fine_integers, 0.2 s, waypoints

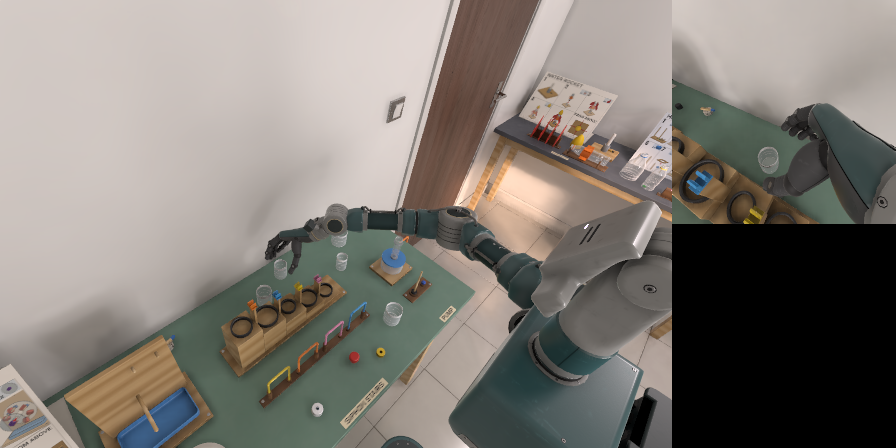R 690 7 182, -11 56 -82, 98 18 -1, 72, tips 15 4 124, 21 90 126, 4 90 125, -12 91 122, -27 93 108. Base. Camera 138 408 1005, 47 -54 -69, -70 -71 8
68978,669,18248,-16828,-20075,-5223,7177,1498,355,12436,2105,9034,12551,406,9030,12532,-1245,9109,12166,-2718,9255,10799,0,0,0

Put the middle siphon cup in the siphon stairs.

70481,2697,13960,-16891,-20077,-5271,7176,1510,328,12435,2099,9029,12558,403,8981,12532,-1248,9096,12166,-2712,9266,10821,15,9,-3
